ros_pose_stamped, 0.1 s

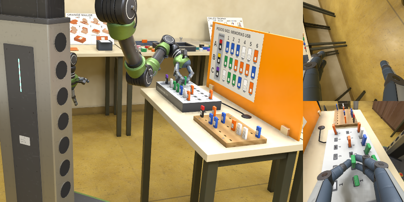R 531 -371 851, -68 -39 -63, -56 82 9, 4, tips 0 -11 145, 12 10 146, -12 10 146. L 510 221 700, 72 0 -69, -69 0 -72, 126, tips 0 75 145, 12 -74 147, -12 -74 147. Base. Camera -1029 -807 1263, 89 34 -31, 38 -93 5
right_pose: {position: {x: 0.5305, y: -0.3708, z: 0.8506}, orientation: {x: 0.283, y: -0.856, z: 0.088, w: 0.423}}
right_gripper: {position: 0.0042}
right_thumb: {thumb_x: 0.0000, thumb_y: -0.0112, thumb_z: 0.1452}
right_index: {index_x: 0.0115, index_y: 0.0103, index_z: 0.1461}
right_middle: {middle_x: -0.0115, middle_y: 0.0099, middle_z: 0.1459}
left_pose: {position: {x: 0.5098, y: 0.2211, z: 0.7000}, orientation: {x: -0.651, y: 0.650, z: -0.278, w: 0.277}}
left_gripper: {position: 0.1261}
left_thumb: {thumb_x: 0.0000, thumb_y: 0.0752, thumb_z: 0.1454}
left_index: {index_x: 0.0115, index_y: -0.0741, index_z: 0.1465}
left_middle: {middle_x: -0.0115, middle_y: -0.0741, middle_z: 0.1465}
base: {forward: 0.0000, left: 0.0000, turn_left: 0.000}

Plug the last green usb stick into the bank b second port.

right_pose: {position: {x: 0.5279, y: -0.3729, z: 0.8398}, orientation: {x: 0.303, y: -0.851, z: 0.104, w: 0.415}}
right_gripper: {position: 0.0000}
right_thumb: {thumb_x: 0.0000, thumb_y: 0.0128, thumb_z: 0.1312}
right_index: {index_x: 0.0115, index_y: -0.0087, index_z: 0.1371}
right_middle: {middle_x: -0.0115, middle_y: -0.0101, middle_z: 0.1359}
left_pose: {position: {x: 0.5098, y: 0.2212, z: 0.6999}, orientation: {x: -0.651, y: 0.650, z: -0.278, w: 0.277}}
base: {forward: -0.0002, left: -0.0001, turn_left: 0.000}
